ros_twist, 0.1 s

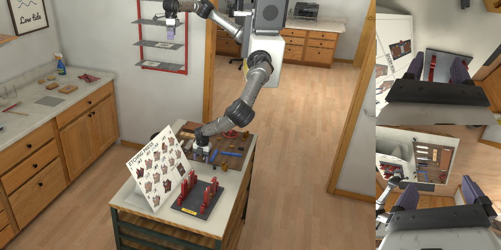R 544 -87 699, 0 0 -100, 0 -100 0, 94. L 335 390 134, 0 -2 -100, -94 35 -1, 60. Base. Camera 345 1841 1195, 4 -86 -50, -100 -5 1

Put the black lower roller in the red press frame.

right_twist: {linear: {x: 0.000, y: 0.000, z: 0.000}, angular: {x: 0.00, y: 0.00, z: 0.00}}
right_gripper: {position: 0.094}
left_twist: {linear: {x: -0.026, y: -0.226, z: -0.031}, angular: {x: 0.00, y: 0.02, z: 0.05}}
left_gripper: {position: 0.060}
cmd_vel: {linear: {x: 0.000, y: 0.000}, angular: {z: 0.00}}
